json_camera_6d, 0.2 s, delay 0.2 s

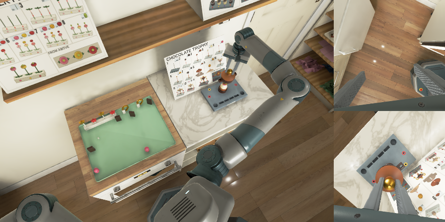R 369 -234 1199, 1 46 89, -90 -38 21, 29. L -646 664 785, 2 46 89, 52 -76 38, 128. Base. Camera 2063, -2 -46 -89
{"right": {"position": [0.369, -0.234, 1.199], "rotation": [-0.438, 0.802, -0.406, -0.899, -0.384, 0.211], "gripper": 0.029}, "left": {"position": [-0.646, 0.664, 0.785], "rotation": [-0.851, -0.460, 0.252, 0.524, -0.761, 0.382], "gripper": 0.128}, "base": [0.000, 0.000, 0.000]}

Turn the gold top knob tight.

{"right": {"position": [0.369, -0.235, 1.200], "rotation": [-0.988, 0.140, -0.058, -0.151, -0.879, 0.453], "gripper": 0.024}, "left": {"position": [-0.646, 0.664, 0.785], "rotation": [-0.851, -0.461, 0.251, 0.524, -0.762, 0.381], "gripper": 0.128}, "base": [0.000, 0.000, 0.000]}
